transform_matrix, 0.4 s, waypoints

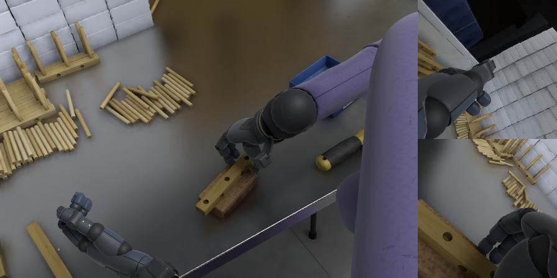R 413 -284 795, 0 0 -100, 92 -39 0, 37, tips 16 13 106, 26 66 107, 7 66 107. L 524 -23 1008, 31 -93 21, -95 -28 16, 0, tips 59 -81 68, 26 -79 102, 7 -79 102. Camera 247 283 1515, 25 -63 -74, -96 -27 -10
right matrix: 0.394 0.919 -0.003 0.413 0.919 -0.394 0.003 -0.284 0.002 -0.004 -1.000 0.795; gripper: 0.037; thumb: 0.016 0.013 0.106; index: 0.026 0.066 0.107; middle: 0.007 0.066 0.107
left matrix: 0.087 -0.946 0.312 0.524 0.249 -0.282 -0.927 -0.023 0.965 0.158 0.211 1.008; gripper: 0.000; thumb: 0.059 -0.081 0.068; index: 0.026 -0.079 0.102; middle: 0.007 -0.079 0.102

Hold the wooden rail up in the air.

right matrix: 0.394 0.919 -0.004 0.413 0.919 -0.394 0.002 -0.284 0.001 -0.004 -1.000 0.796; gripper: 0.027; thumb: 0.016 0.019 0.106; index: 0.026 0.061 0.107; middle: 0.007 0.061 0.107
left matrix: 0.085 -0.946 0.311 0.524 0.247 -0.283 -0.927 -0.023 0.965 0.156 0.210 1.007; index: 0.026 -0.078 0.102; middle: 0.007 -0.078 0.102
